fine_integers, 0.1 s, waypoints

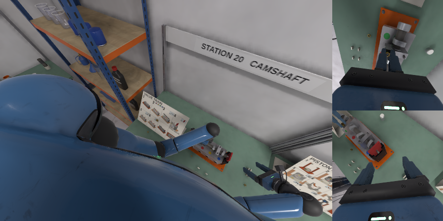R 368 -392 207, 45 45 -77, 71 -70 0, 80. L 402 -87 151, 0 0 -100, 100 -8 0, 12. Base. Camera 90 32 936, 46 24 -85, 46 -89 0
36760,-39196,20653,-25213,-10513,-9155,8018,40239,-8671,15076,-23120,-21240,13,1196,0,0,0

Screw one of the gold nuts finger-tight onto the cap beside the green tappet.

36754,-39182,20580,-25136,-10494,-9162,8018,40386,-8725,14949,-27570,-15017,6,9,-15,-9,11
